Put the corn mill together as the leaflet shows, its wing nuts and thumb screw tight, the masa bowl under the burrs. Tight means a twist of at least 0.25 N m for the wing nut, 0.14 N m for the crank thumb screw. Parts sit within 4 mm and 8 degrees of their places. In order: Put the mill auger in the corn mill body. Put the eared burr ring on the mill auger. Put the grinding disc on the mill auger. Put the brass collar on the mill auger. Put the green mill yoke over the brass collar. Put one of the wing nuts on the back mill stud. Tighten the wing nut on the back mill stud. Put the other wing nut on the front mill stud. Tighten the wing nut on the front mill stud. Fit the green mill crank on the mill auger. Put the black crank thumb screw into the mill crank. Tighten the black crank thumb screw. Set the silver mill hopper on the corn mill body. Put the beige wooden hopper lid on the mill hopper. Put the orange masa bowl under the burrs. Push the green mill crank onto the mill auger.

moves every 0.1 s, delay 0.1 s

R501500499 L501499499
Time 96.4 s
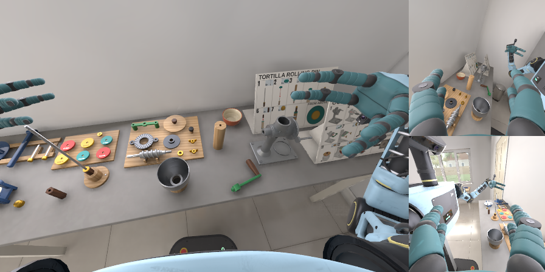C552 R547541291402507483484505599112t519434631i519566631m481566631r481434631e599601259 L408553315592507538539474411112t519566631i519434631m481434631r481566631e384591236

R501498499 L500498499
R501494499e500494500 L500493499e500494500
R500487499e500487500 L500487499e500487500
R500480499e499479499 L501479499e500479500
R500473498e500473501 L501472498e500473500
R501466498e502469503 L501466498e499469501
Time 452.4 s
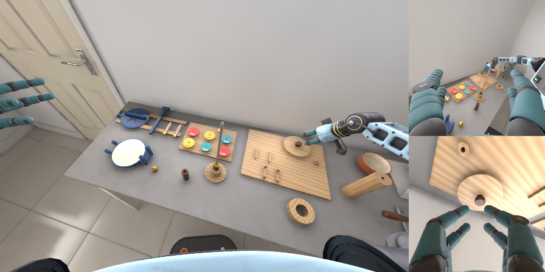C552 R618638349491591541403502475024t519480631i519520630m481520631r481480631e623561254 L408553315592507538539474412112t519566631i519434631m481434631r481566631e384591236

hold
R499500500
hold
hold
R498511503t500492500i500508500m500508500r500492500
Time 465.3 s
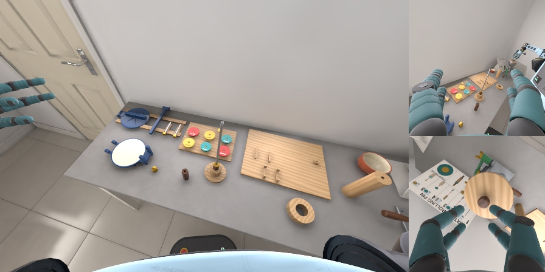C552 R698567263532592524411538474042t519471631i519529631m481529631r481471631e617529210 L408553315592507538539474411112t519566631i519434631m481434631r481566631e384591237

R496495501479463486500
R497495502479463487500
R497495502478463488500
R497495501478463489500
R496495501477463489500
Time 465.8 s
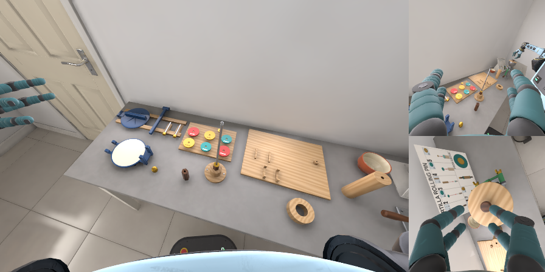C552 R697566264539591515445537425042t519471631i519529631m481529631r481471631e616528210 L408553315592507538539474411112t519566631i519434631m481434631r481566631e384591236

R496495501476463490500
R496495501476463491500
R496495502476465492500
R496495502477467493500
R496495501480472494500
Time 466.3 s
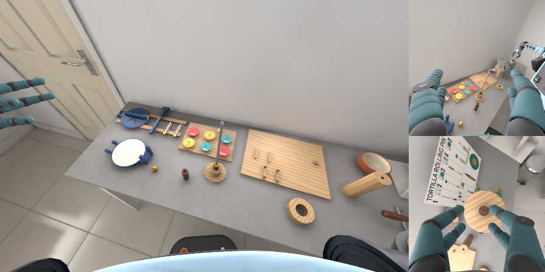C552 R696564265545589507494511401042t519471631i519529631m481529631r481471631e615525210 L408553315592507538539474411112t519566631i519434631m481434631r481566631e384591236

R496495501483477495500
R498496500489484497500
R498497500494491498500
R499499499
hold
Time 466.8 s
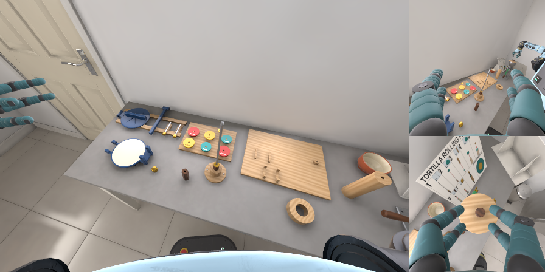C552 R695562265549587502524489404042t519471631i519529631m481529631r481471631e614523210 L408553315592507538539474411112t519566631i519434631m481434631r481566631e384591236

hold
R500499499500500500500
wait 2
B500500501
B498497511
B496493527
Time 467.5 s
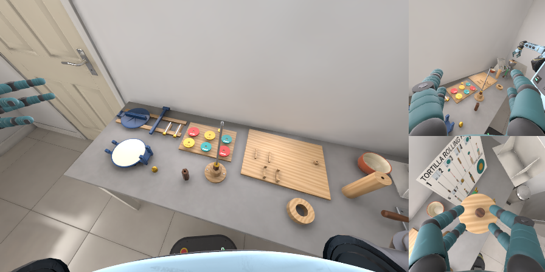C552 R695562265549587502525488404042t519471631i519529631m481529631r481471631e614523210 L408553315592507538539474411112t519566631i519434631m481434631r481566631e384591237

B493487544
B491483557
B489481567
B489481570
B490481567
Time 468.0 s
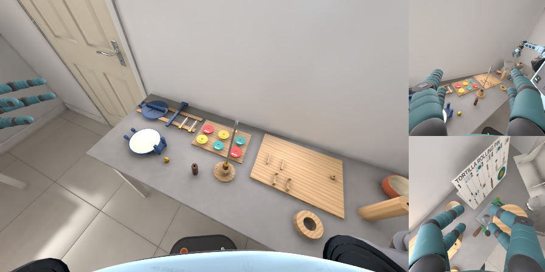C552 R695562265549587502525488404042t519471631i519529631m481529631r481471631e613523208 L408553315592507538539474411112t519566631i519434631m481434631r481566631e383591240

B491483559
B493487546
R499500500 B495492529
B498497512
hold
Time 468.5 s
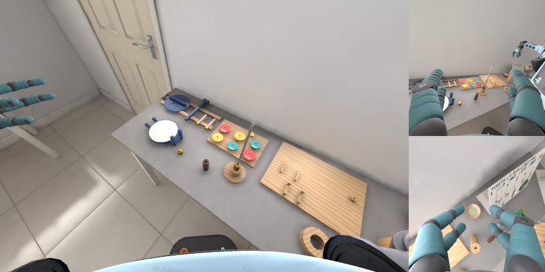C552 R695563265549587502525488404042t519471631i519529631m481529631r481471631e613523210 L408552315592507538539474412112t519566631i519434631m481434631r481566631e383591237

hold
hold
hold
hold
R499514499494493499500t500492500i500508500m500508500r500492500
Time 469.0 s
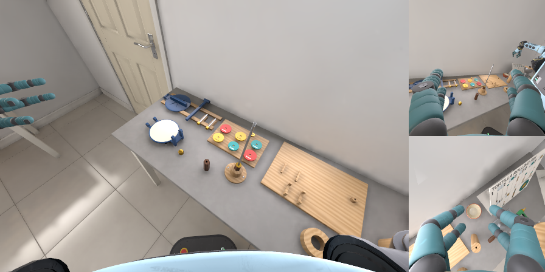C552 R695562265549587502525488404042t519471631i519529631m481529631r481471631e614523210 L408553315592507538539474411112t519566631i519434631m481434631r481566631e384591236

R498529500488485498500t500480500i500520500m500520500r500480500
R496543501481476497500t500469500i500531500m500531500r500469500
R496551502476470496500t500472500i500530500m500530500r500470500
R496552502473466496500i500520499
R496552502471465497500t500492500
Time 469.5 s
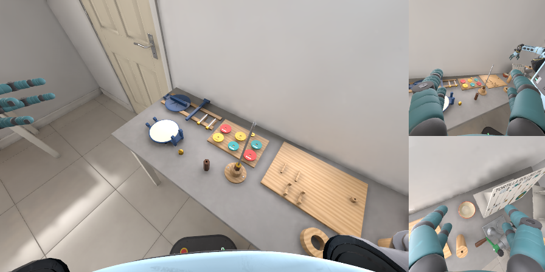C552 R695575266552585497547468418105t519439632i519560632m481560632r481440632e615524210 L408553315592507538539474411112t519566631i519434631m481434631r481566631e384591236

R496549501470465498500t500497500
R496547501470465499500
R496545501469466500500e508506516
R496544501469466500500
R496543502468467501500
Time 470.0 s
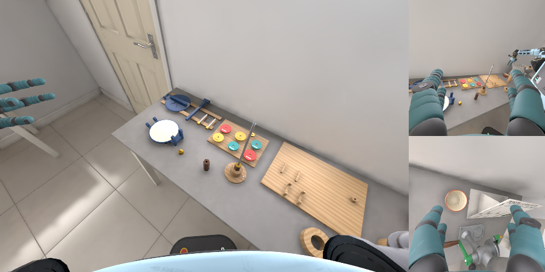C552 R694595266557581489575443467112t519434631i519565631m481566631r481434631e617524215 L408553315592507538539474411112t519566631i519434631m481434631r481566631e384591236

R496543502468467501500
R496543501468468502500
R496543501468468503500i500501500
R497544501467469504500
R497545501466469505500
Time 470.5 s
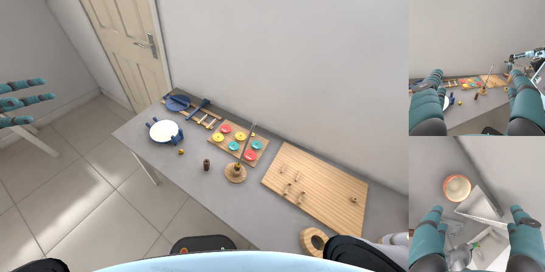C552 R692612267562576480578444529112t519434631i519566631m481566631r481434631e621528224 L408553315592507538539474411112t519566631i519434631m481434631r481566631e384591236

R496547501466470505500
R496549501466470506500
R496551501467472506500
R496551501468473506500
R495548501473477506500
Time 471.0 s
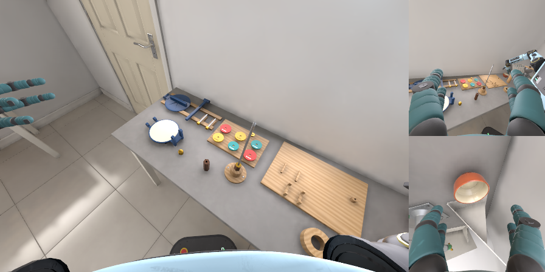C552 R691631268565571472559476577112t519434631i519566631m481566631r481434631e625538235 L408553315592507538539474411112t519566631i519434631m481434631r481566631e384591236

R496541501478482505500
R497527501486489503500
R498514500
hold
hold
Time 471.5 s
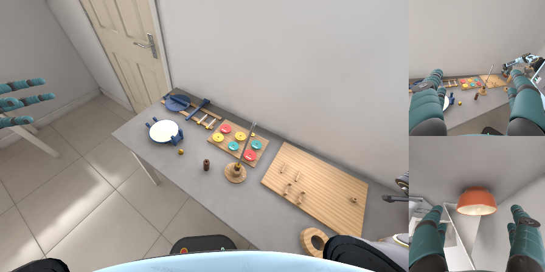C552 R690644268567567468543500590112t519434631i519566631m481566631r481434631e626551242 L408553315592507538539474411112t519566631i519434631m481434631r481566631e384591236

hold
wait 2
R510509495
R520519490500499500500
R527526487
R528527487
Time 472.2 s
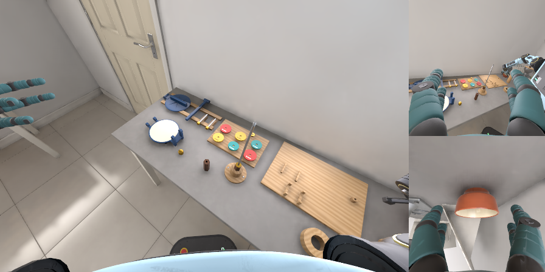C552 R694647267567567468543500590112t519434631i519566631m481566631r481434631e626553243 L408553315592507538539474411112t519566631i519434631m481434631r481566631e384591236

R525524487500500500500
R521520489
R513513492
hold
hold
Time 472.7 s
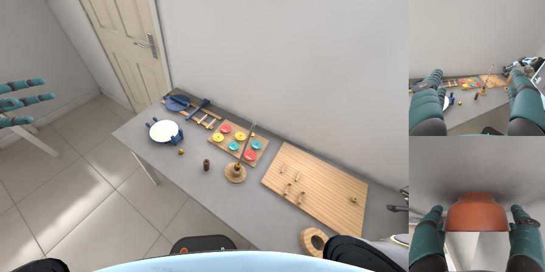C552 R702656263567567468543500590112t519434631i519566631m481566631r481434631e624564246 L408553315592507538539474411112t519566631i519434631m481434631r481566631e384591236

R501500499
hold
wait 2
Rt500505500i500495500m500495500
hold
Rm500498500
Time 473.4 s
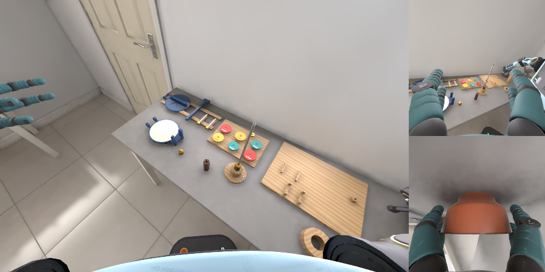C552 R703656262567567468543500591111t519437632i519564632m481564631r481434631e624565246 L408553315592507538539474411112t519566631i519434631m481434631r481566631e384591236

Rt500504500i500496500m500502500
Rt500504500i500496500
Rt500504500i500496500
Rt500504499i500496499
Rt500504499i500497499
Rt500504500i500496500
Rt500505500i500495500
Rt500500501i500495500
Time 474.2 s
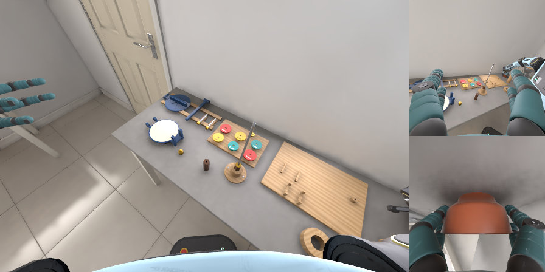C552 R703656262567567468543500591092t519446631i519554631m481566631r481433631e624565246 L408553315592507538539474411112t519566631i519434631m481434631r481566631e384591236

Rt500501500i500499500m500499500
Rt500508501i500490501m500489503r500511503
Rt500516500i500480501m500478505r500522505
Rt500520500i500471500m500471505r500530505
Ri500471500r500526505
R499494499
R499484499r500523504
